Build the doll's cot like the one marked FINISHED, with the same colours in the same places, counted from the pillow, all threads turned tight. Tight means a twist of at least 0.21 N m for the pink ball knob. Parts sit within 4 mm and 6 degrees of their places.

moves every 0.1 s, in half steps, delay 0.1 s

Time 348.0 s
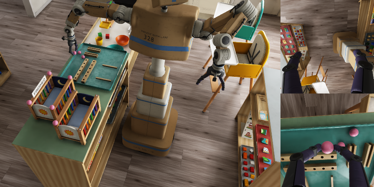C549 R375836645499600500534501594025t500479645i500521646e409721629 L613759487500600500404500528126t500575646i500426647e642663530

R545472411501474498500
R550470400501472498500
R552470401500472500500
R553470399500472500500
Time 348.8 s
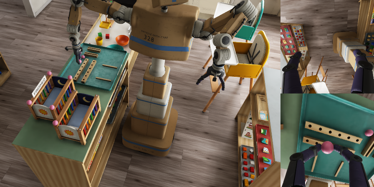C549 R394826606499600501497499600025t500479645i500521646e409704624 L613759487500600500404500528126t500575646i500426647e642663530

R552472401500474500500
R553472399500472500500
R552472401501472498500
R550472400501472498500
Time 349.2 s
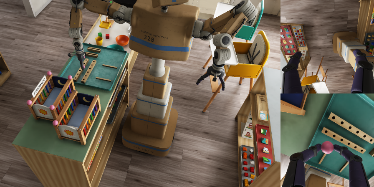C549 R404820585499600500477500597025t500479645i500521646e408708622 L613759487500600500404500528126t500575646i500426647e642663530

R546472407500474500500
R536476429500480500500e502610463
R529482448500486500500e499548451
R523484456500488500500e494504446
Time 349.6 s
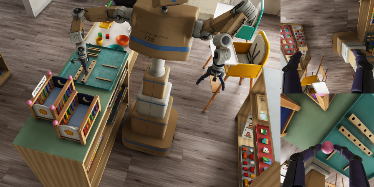C549 R413816568500600500461500592025t500479645i500521646e407731619 L613759487500600500404500528126t500575646i500426647e642663531

R524486458500488500500e494490448
R525484452500486500500e494486442
R532480438500484500500e498488426
R536476424500480500500e503486410
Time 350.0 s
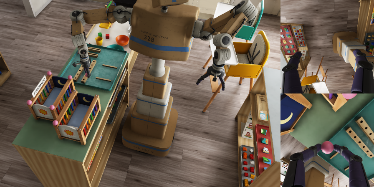C549 R417813558500600500453500588025t500479645i500521646e406730608 L613759487500600500404500528126t500575646i500426647e642663531

R542472411500476500500e509476398
R547470405500474500500e517472395
R550468400500472500500e527468387
R551470402500472500500e536464391
